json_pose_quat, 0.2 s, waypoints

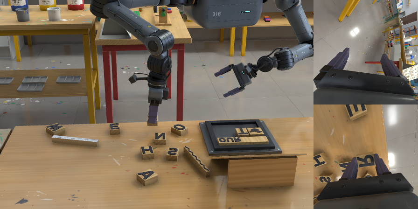R 379 -436 62, -4 -12 -99, -96 28 0, 50. L 114 -42 42, -32 -81 -49, -70 -15 70, 94. Base. Camera 1776 -815 760, -88 25 -41, 28 96 -1
{"right": {"position": [0.379, -0.436, 0.062], "rotation": [0.052, 0.597, -0.799, 0.039], "gripper": 0.050}, "left": {"position": [0.114, -0.042, 0.042], "rotation": [0.500, 0.754, -0.421, 0.067], "gripper": 0.094}, "base": [0.000, 0.000, 0.000]}

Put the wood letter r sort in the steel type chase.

{"right": {"position": [0.390, -0.416, 0.077], "rotation": [0.048, 0.689, -0.722, 0.045], "gripper": 0.038}, "left": {"position": [0.115, -0.042, 0.041]}}
